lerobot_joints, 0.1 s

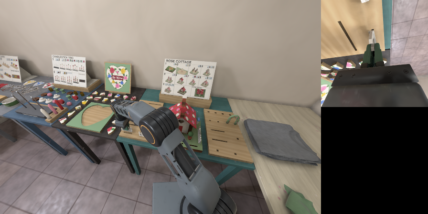R joints -42 43 73 0 64 147, 475 374 60, 0 0 -100, -97 25 0, 6. Torso joints 414. Base. Camera 24 163 630, 75 -3 -66, -4 -100 0
{"j1.pos": -42.1, "j2.pos": 43.0, "j3.pos": 73.0, "j4.pos": -0.1, "j5.pos": 64.0, "j6.pos": 146.8, "grip.pos": 6, "t1.pos": 414.2, "forward.pos": 0.0, "left.pos": 0.0, "turn_left.pos": 0.0}

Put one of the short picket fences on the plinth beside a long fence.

{"j1.pos": -42.0, "j2.pos": 42.6, "j3.pos": 72.8, "j4.pos": -0.1, "j5.pos": 64.6, "j6.pos": 146.8, "grip.pos": 0, "t1.pos": 414.3, "forward.pos": 0.0, "left.pos": 0.0, "turn_left.pos": 0.0}
